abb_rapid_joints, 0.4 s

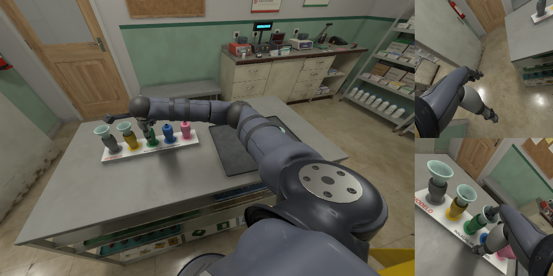R joints 74 34 -73 92 39 -84 71, 647 -163 145, 7 -1 -100, 96 -27 6, 79, tips 15 0 125, 22 94 125, 7 95 123, -10 41 66, -21 39 59. L joints -29 68 73 118 85 -98 7, 343 507 296, 1 0 -100, -100 0 -1, 96, tips 15 12 123, 21 -106 124, 4 -106 125, -13 -107 122, -28 -104 102. Torso joints 725. Base. Head -41 45. Camera 104 -52 580, 54 -46 -70, -65 -76 0
T_ROB_R: MoveAbsJ [73.9,33.7,-73.4,92.2,38.9,-83.7,71.3], vmax, fine, tool0;
T_ROB_R: g_MoveTo 79.4;
T_ROB_R: Set_thumb [14.5,0.1,124.8];
T_ROB_R: Set_index [21.6,94.1,125.0];
T_ROB_R: Set_middle [7.1,95.1,123.5];
T_ROB_R: Set_ring [-9.7,40.7,65.9];
T_ROB_R: Set_little [-21.4,38.8,59.4];
T_ROB_L: MoveAbsJ [-29.4,68.3,72.5,117.8,84.6,-98.0,7.1], vmax, fine, tool0;
T_ROB_L: g_MoveTo 96.0;
T_ROB_L: Set_thumb [15.0,12.0,123.1];
T_ROB_L: Set_index [21.1,-105.7,124.2];
T_ROB_L: Set_middle [4.0,-106.2,125.3];
T_ROB_L: Set_ring [-12.6,-106.9,121.5];
T_ROB_L: Set_little [-28.2,-104.4,102.2];
Set_torso [725.3];
Set_base [0.0,0.0,0.0];
Set_head [-40.6,44.7];

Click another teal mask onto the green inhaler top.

T_ROB_R: MoveAbsJ [73.8,32.8,-73.2,89.4,42.0,-84.0,69.0], vmax, fine, tool0;
T_ROB_R: g_MoveTo 77.4;
T_ROB_R: Set_thumb [14.6,0.3,124.8];
T_ROB_R: Set_index [26.7,92.9,124.9];
T_ROB_R: Set_middle [5.3,91.5,127.4];
T_ROB_R: Set_ring [-9.7,40.8,66.1];
T_ROB_R: Set_little [-21.6,39.3,59.4];
T_ROB_L: MoveAbsJ [-29.5,69.2,72.0,117.4,84.6,-97.6,7.5], vmax, fine, tool0;
Set_torso [723.8];
Set_base [0.1,0.0,0.0];
